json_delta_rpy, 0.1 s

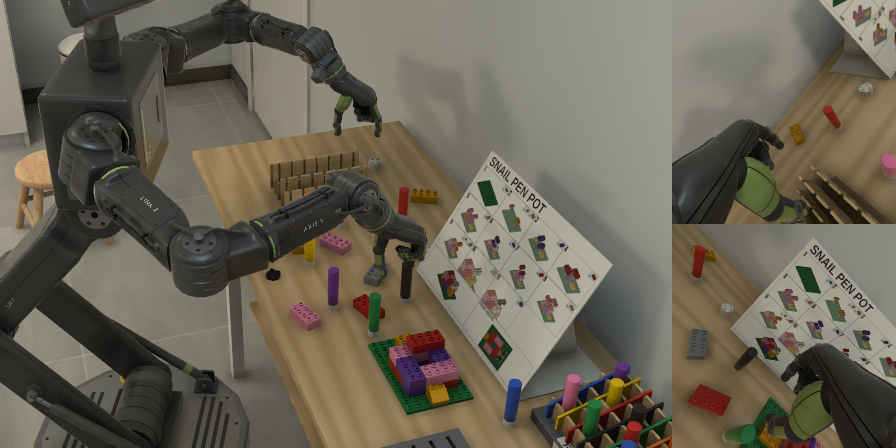R 586 -196 148, 2 -1 -100, 84 54 1, 30, tips 15 15 124, 15 76 125, 6 43 74, -10 40 66, -22 39 60. L 500 280 183, -1 0 -100, -100 1 1, 50, tips 15 -3 125, 15 -92 125, 7 -44 74, -10 -41 66, -21 -39 60. Base. Camera 511 -1603 1143, -3 84 -54, 100 4 2

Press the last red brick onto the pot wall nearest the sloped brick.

{"right": {"position": {"x": -13.0, "y": 10.9, "z": -14.9}, "rotation": {"roll": 0.0, "pitch": 0.1, "yaw": 1.1}, "grip": 0.27, "thumb": {"thumb_x": 0.0, "thumb_y": -3.3, "thumb_z": -0.1}, "index": {"index_x": -1.0, "index_y": 5.8, "index_z": 0.4}, "middle": {"middle_x": 0.5, "middle_y": -0.1, "middle_z": 1.2}}}
